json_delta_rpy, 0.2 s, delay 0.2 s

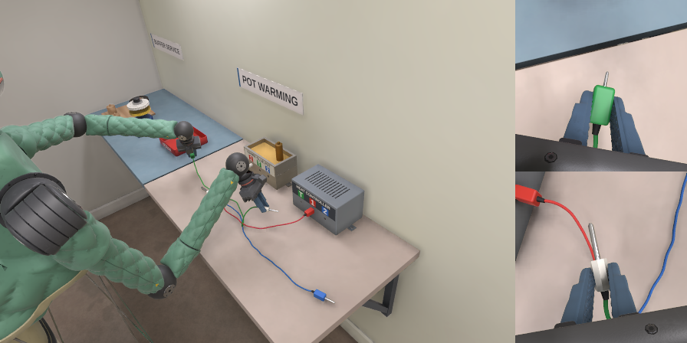R 729 -277 1045, 14 -40 -90, -94 -33 0, 17. L 831 309 1024, 28 35 -89, 78 -62 0, 20. Camera 6 -1039 1967, 56 60 -58, 67 -73 -10

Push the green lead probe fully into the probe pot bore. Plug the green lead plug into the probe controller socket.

{"right": {"position": {"x": 20.8, "y": 45.1, "z": 0.4}, "rotation": {"roll": -0.3, "pitch": 0.3, "yaw": 7.7}, "grip": 0.00}, "left": {"position": {"x": 6.0, "y": -1.9, "z": 17.0}, "rotation": {"roll": -0.2, "pitch": -0.4, "yaw": -7.8}, "grip": 0.00}}
